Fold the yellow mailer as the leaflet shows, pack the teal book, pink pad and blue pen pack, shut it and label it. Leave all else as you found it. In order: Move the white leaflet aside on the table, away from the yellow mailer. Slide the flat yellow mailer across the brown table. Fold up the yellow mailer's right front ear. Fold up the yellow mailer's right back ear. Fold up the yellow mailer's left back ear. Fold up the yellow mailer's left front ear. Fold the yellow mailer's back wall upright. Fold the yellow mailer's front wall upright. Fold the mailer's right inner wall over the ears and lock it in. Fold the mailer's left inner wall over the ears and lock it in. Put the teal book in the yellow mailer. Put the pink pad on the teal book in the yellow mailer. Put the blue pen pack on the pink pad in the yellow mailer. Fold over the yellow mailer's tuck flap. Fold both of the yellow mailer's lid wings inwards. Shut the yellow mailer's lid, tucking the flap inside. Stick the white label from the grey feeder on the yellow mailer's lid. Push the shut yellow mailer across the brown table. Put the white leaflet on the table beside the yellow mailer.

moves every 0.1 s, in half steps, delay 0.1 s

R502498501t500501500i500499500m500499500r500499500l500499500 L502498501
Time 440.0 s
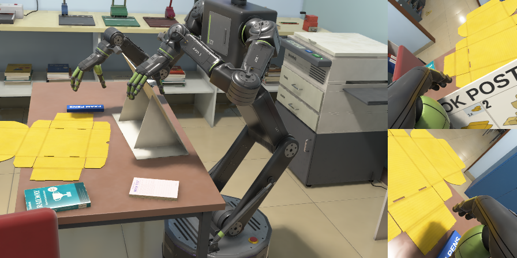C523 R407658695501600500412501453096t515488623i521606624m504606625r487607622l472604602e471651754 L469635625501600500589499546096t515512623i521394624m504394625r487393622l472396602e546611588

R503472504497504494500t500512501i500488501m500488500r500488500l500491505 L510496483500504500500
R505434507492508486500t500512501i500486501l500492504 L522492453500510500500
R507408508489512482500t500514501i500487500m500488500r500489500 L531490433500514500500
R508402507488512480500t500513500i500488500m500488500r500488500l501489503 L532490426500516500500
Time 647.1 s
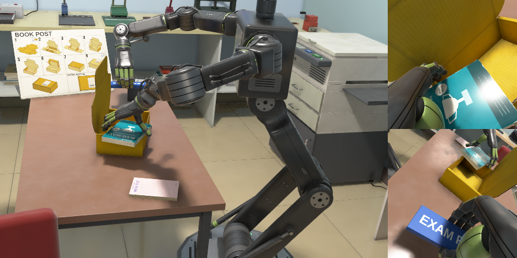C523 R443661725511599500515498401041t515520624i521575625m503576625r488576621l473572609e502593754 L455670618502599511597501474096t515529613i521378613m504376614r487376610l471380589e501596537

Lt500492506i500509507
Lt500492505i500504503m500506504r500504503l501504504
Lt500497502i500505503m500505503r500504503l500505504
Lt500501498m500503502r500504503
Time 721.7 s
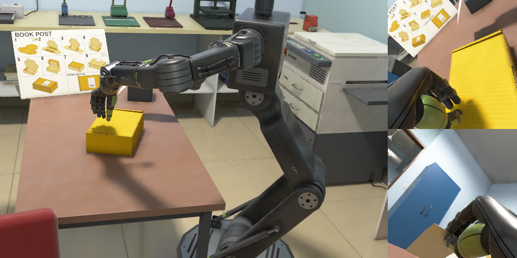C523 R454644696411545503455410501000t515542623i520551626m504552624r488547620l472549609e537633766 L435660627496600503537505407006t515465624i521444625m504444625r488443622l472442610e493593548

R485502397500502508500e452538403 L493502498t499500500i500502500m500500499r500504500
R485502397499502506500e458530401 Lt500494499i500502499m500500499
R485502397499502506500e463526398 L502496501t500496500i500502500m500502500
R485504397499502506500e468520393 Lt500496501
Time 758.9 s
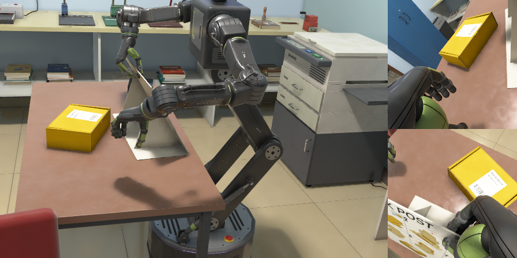C523 R459630658562576481424552461000t516537623i521549624m504549624r488548621l473549609e436597752 L462657579486598511580518442053t515487624i521419625m504419625r488418622l473417610e552611592

hold
Rt501514495i499491496m500497498r500498499
Rt500501500i500500501m500499500r500500501
Rt500498500i500502500m500502500r500502500l500502500
Rt500498499i500503500m500503500r500503500l500503500
Ri500502499
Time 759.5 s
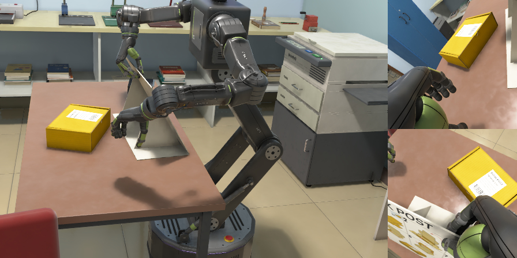C523 R458630658562576480424552461001t516534624i521551626m504549624r487548621l473549609e436597752 L462657579486598511580518442053t515487624i521419625m504419625r488418622l473417610e552611592

R501498502i500503499
Rt500497501i501512500m500508501r500511500l498510500
Rt499496501i501514500m500509501l499511500
Rt499497501i500509500r500509500l500509500
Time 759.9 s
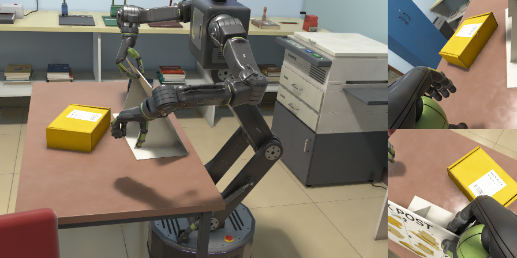C523 R458630658562576481424552461010t516531623i521556625m504556625r487556621l472557609e436597752 L462657579486598511580518442053t515487624i521419625m504419625r488418622l473417610e552611592

Rt499502500i500502500l501504500
Rt500499500i500503500m500505500r500505500l500505500
hold
hold
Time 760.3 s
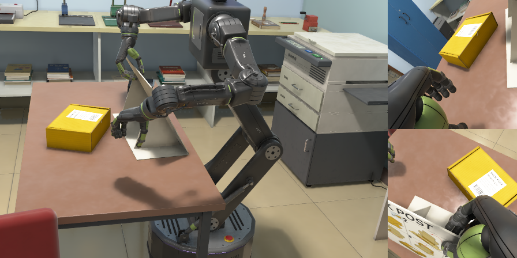C523 R458630658562576481424552461016t515531624i521562625m504562625r487563621l473564609e436597752 L462657579486598511580518442053t515487624i521419625m504419625r488418622l473417610e552611592

hold
Rt500498500i500503500m500503500r500502500l500503500
hold
R496490501t500497500i500503500m500503500r500503500l500503500
R488474497e500478494
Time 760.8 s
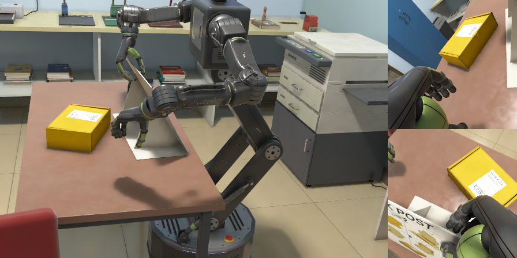C523 R458630658562576481424552461024t515528624i521567625m504567625r487567621l472569609e436597752 L462657579486598511580518442053t515487624i521419625m504419625r488418622l473417610e552611592

R483460496t500497500i500502500m500502500r500502500l500502500
R479456495
R478458498t500497500i500502500m500502500r500503500l500503500
R478460505m500502500
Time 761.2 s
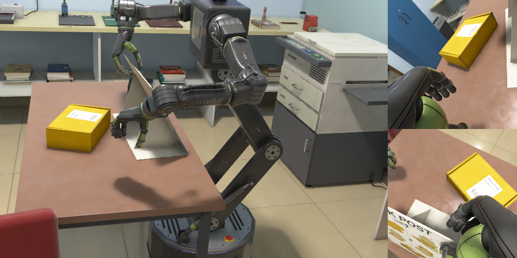C523 R455623656562576481424552461030t515525624i521569625m504569625r487569621l473571609e436593751 L462657579486598511580518442053t515487624i521419625m504419625r488418622l473417610e552611592

R478464515t500496500i500504500m500504500r500504500l500504500
R474470530
R472476546t500494500i500506500m500505500r500505500l500505500
R468480562i500504500m500504500
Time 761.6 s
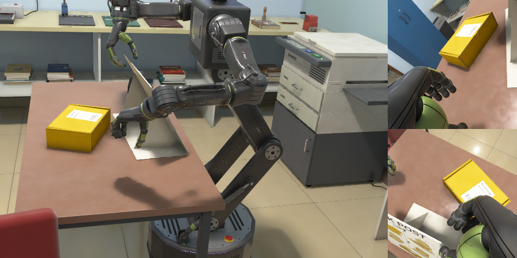C523 R448615660562576481424552461038t515520624i521573625m504573625r487574621l473576609e435589755 L462657578486598511580518442053t515487624i521419625m504419625r488418622l473417610e552611592

R467484574t500493500i500506500m500507500r500507500l500507500
R465488582l500505500
R464490586t500493500i500507500m500507500r500507500l500504500
R464490586e498502572
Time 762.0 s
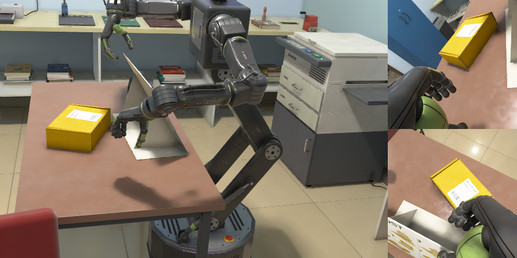C523 R440613676562576480424552461052t515513624i521580625m504581625r487581621l473583609e433590770 L462657579486598511580518442053t515487624i521419625m504419625r488418622l473417610e552611592

R466488586t500493500i500507500m500507500r500507500l500507500e502496575
R465488588i500505500l500506500
R472492569
R487494534l500501500
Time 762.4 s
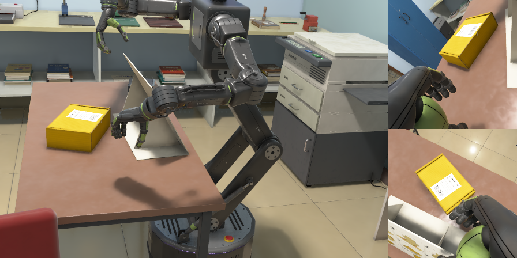C523 R433611692562576480424552461066t515507624i521587625m504588625r487588621l472590609e433590783 L462657579486598511580518442053t515487624i521419625m504419625r488418622l473417610e552611592

hold
hold
hold
hold
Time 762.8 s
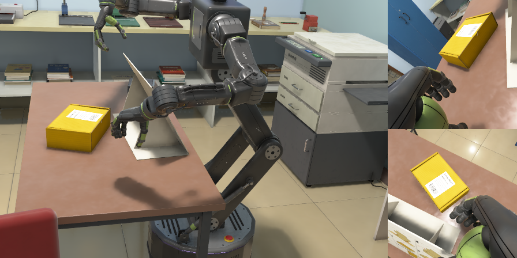C523 R431610696562576480424552461068t515505624i521588625m504588625r487589621l473590609e434590786 L462657578486598511580518442053t515487624i521419625m504419625r488418622l473417610e551611592

hold
hold
hold
hold
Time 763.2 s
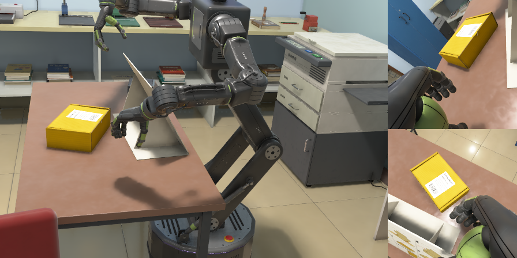C523 R431610696562576480424552461068t515505624i521588625m504588625r487589621l473590609e434590786 L462657579486598511580518442053t515487624i521419625m504419625r488418622l473417610e552611592

hold
hold
hold
hold
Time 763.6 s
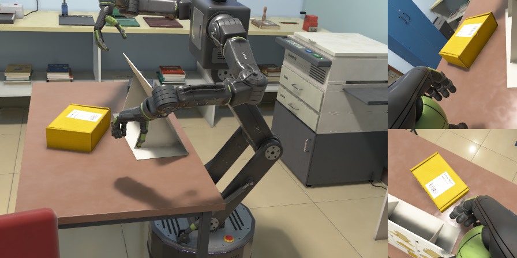C523 R431610696562576481424552461068t515505624i521588625m504588625r487589621l473590609e434590786 L462657579486598511580518442053t515487624i521419625m504419625r488418622l473417610e552611592

hold
hold
hold
hold
